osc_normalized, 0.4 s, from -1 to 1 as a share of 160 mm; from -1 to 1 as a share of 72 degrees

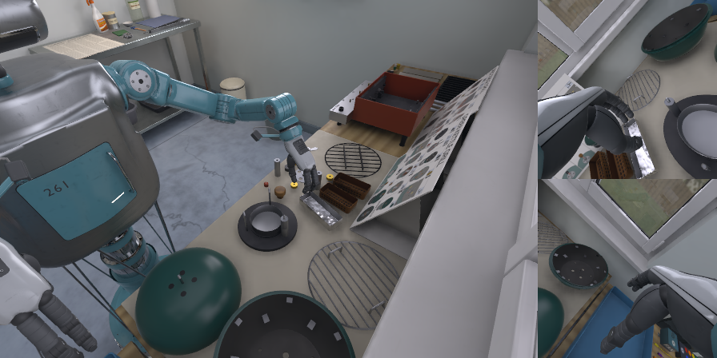R 480 -140 1141, 0 0 -100, 100 0 0, 96, tips 15 -12 123, 21 106 124, 4 106 125. L 482 413 940, 0 -2 -100, -98 22 -1, 37, tips 15 -21 124, 23 -73 126, 7 -73 125. Base. Camera 783 -66 1492, -48 55 -68, 78 62 -5

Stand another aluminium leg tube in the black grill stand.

[0.000, 0.000, 0.000, 0.000, 0.000, 0.000, -1.00, 0.000, 0.000, 0.000, 0.000, 0.000, 0.000, 0.000, 0.000, 0.000, -0.033, 0.249, -0.008, 0.008, 0.004, 0.354, 0.22, 0.000, 0.000, 0.000, 0.000, 0.000, 0.000, 0.000, 0.000, 0.000, 0.000, 0.000, 0.000]
